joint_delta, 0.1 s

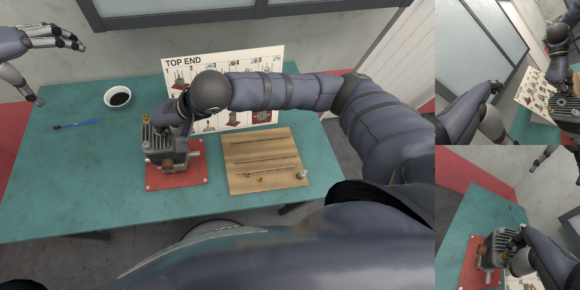R joints 56 30 -73 126 46 -74 33, 393 23 259, -1 0 -100, 57 82 0, 0, tips 10 37 123, 17 57 125, 6 44 65, -10 40 58, -22 41 53. L joints 43 66 -30 114 105 -54 -26, 499 202 423, 21 -37 -91, -45 79 -42, 96, tips 15 23 117, 21 -116 117, 4 -117 119, -12 -118 115, -28 -114 94. Torso joints 768. Base. Head -16 63. Camera 110 -16 731, 43 -12 -89, -27 -96 0

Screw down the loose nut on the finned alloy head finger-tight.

R473454500526372366698500t511528488i504474487m500500498r500501499l500501499 L501499499500499500501500t501500500m500500500l499500500 B500500500 E500500
